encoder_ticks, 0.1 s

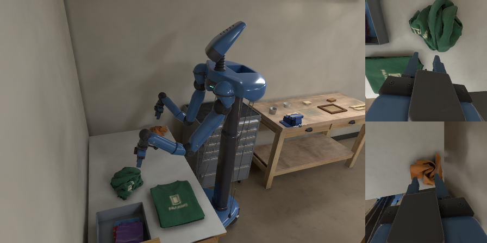R joints 44 9 119 2 -114 -52, 389 -500 189, 20 -15 -97, 14 -97 18, 41. L joints 1 29 96 3 -113 -6, 618 212 231, 22 -5 -97, -12 -99 3, 40. Torso joints 748. Base. Camera 669 1450 1206, -23 -85 -48, -97 25 3
2545,2147,3404,2072,756,1460,41,2058,2382,3143,2087,764,1984,40,748,0,0,2048

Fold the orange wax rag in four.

2544,2136,3377,2072,755,1386,41,2040,2305,3253,2112,797,1951,40,748,0,0,2048
